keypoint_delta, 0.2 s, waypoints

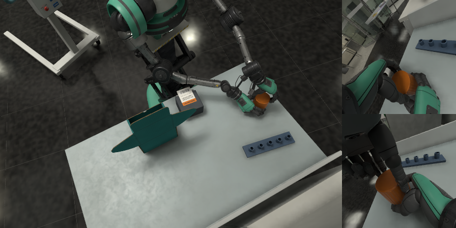R 376 1074 560, 80 57 18, 22 0 -98, 52, tips 14 14 124, 25 79 125, 7 83 126, -10 44 56, -22 42 51. L 374 1000 557, 0 100 1, -97 0 25, 71, tips 15 2 125, 24 -84 125, 6 -85 126, -10 -40 66, -22 -39 60. Base. Camera 1099, -8 89 44, 100 9 0

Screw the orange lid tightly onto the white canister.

R501500501502501484496501513t503536490i499485498m499482496r500500500l501499501 L501501501521500533477501468t500497500i500504500m500501500r500500500l500500500 B500500500
